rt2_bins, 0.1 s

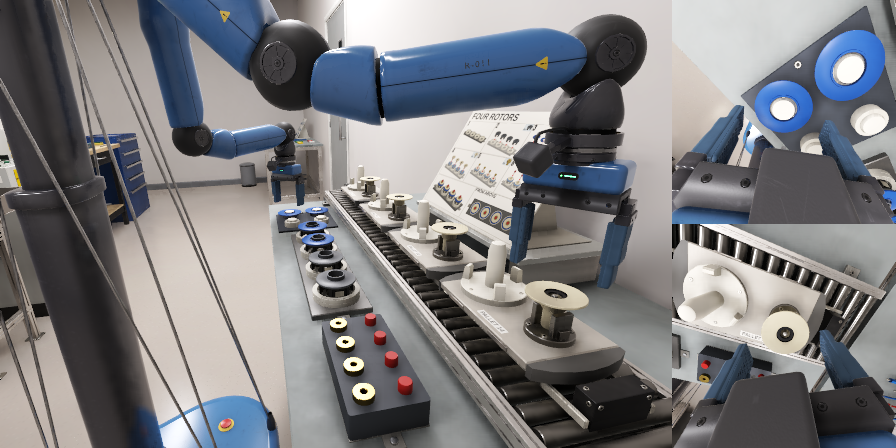R 615 -443 138, 0 0 -100, 51 -86 0, 84. L 343 430 21, 0 -1 -100, 71 -70 0, 94. Base. Camera 282 -776 322, 17 93 -31, 98 -19 -3

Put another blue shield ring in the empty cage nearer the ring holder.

0 128 128 128 128 128 128 28 128 128 126 128 128 128 1 128 128 128
